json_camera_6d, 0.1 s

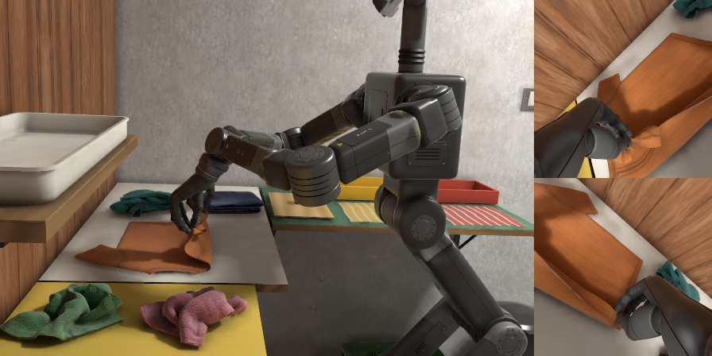R -186 96 1619, 7 97 21, -99 9 -8, 0, tips 16 47 121, 24 57 125, 4 55 125, -12 51 122, -28 53 109. L -187 119 1358, 8 98 20, 100 -7 -6, 0, tips 14 -42 124, 22 -52 126, 4 -51 125, -12 -47 122, -27 -49 110. Base. Camera 1283, 5 -98 -20
{"right": {"position": [-0.186, 0.096, 1.619], "rotation": [0.096, 0.206, -0.974, -0.993, 0.093, -0.079], "gripper": 0.000, "thumb": [0.016, 0.047, 0.121], "index": [0.024, 0.057, 0.125], "middle": [0.004, 0.055, 0.125], "ring": [-0.012, 0.051, 0.122], "little": [-0.028, 0.053, 0.109]}, "left": {"position": [-0.187, 0.119, 1.358], "rotation": [0.049, -0.202, 0.978, 0.996, -0.067, -0.064], "gripper": 0.000, "thumb": [0.014, -0.042, 0.124], "index": [0.022, -0.052, 0.126], "middle": [0.004, -0.051, 0.125], "ring": [-0.012, -0.047, 0.122], "little": [-0.027, -0.049, 0.110]}, "base": [0.000, 0.000, 0.000]}

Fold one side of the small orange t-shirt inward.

{"right": {"position": [-0.189, 0.100, 1.620], "rotation": [0.096, 0.208, -0.973, -0.988, 0.137, -0.069], "gripper": 0.000, "thumb": [0.019, 0.069, 0.109], "index": [0.020, 0.039, 0.117], "middle": [0.005, 0.047, 0.120], "ring": [-0.012, 0.051, 0.122], "little": [-0.028, 0.053, 0.109]}, "left": {"position": [-0.202, 0.128, 1.359], "rotation": [0.101, -0.199, 0.975, 0.987, -0.101, -0.123], "gripper": 0.000, "thumb": [0.020, -0.077, 0.105], "index": [0.019, -0.030, 0.116], "middle": [0.005, -0.041, 0.120], "ring": [-0.012, -0.048, 0.122], "little": [-0.027, -0.049, 0.110]}, "base": [0.000, 0.000, 0.000]}
